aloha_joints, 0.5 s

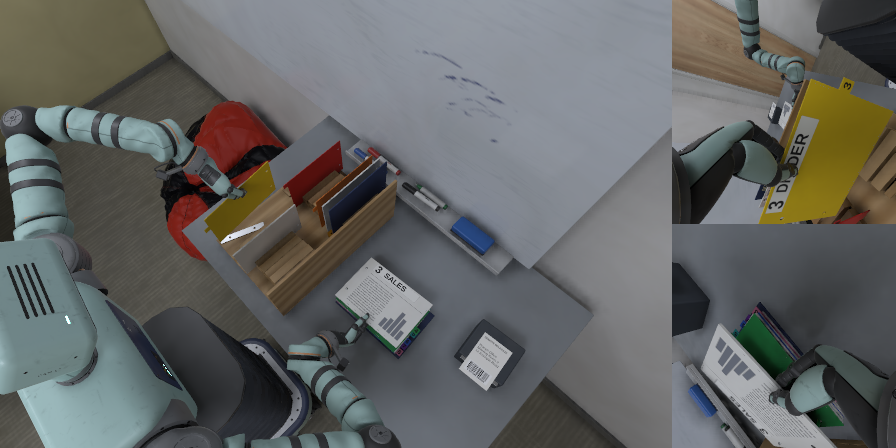R joints 62 52 -101 117 19 -93 -43, 481 -197 824, 100 3 5, 6 -13 -99, 0, tips 12 32 104, 18 42 105, 1 42 105. L joints 89 91 -77 126 123 -46 -37, 438 194 1057, 41 0 -91, 1 100 0, 0, tips 13 -35 104, 16 -45 105, 3 -45 105. Torso joints 252. Base. Camera 308 -381 1872, 26 37 -89, 73 -68 -8
[1.554, 1.595, -1.342, 2.204, 2.141, -0.809, -0.650, 0.00, 0.013, -0.035, 0.104, 0.016, -0.045, 0.105, 0.003, -0.045, 0.105, 1.081, 0.904, -1.768, 2.034, 0.337, -1.631, -0.750, 0.00, 0.012, 0.032, 0.104, 0.018, 0.042, 0.105, 0.001, 0.042, 0.105, 0.252, 0.000, 0.000, 0.000]

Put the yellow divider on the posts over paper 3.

[1.591, 1.607, -1.308, 2.188, 2.220, -0.874, -0.639, 0.00, 0.014, -0.051, 0.097, 0.016, -0.033, 0.100, 0.004, -0.041, 0.102, 1.074, 0.898, -1.770, 2.026, 0.329, -1.631, -0.748, 0.00, 0.016, 0.061, 0.089, 0.016, 0.022, 0.095, 0.004, 0.033, 0.099, 0.252, 0.000, 0.000, -0.001]
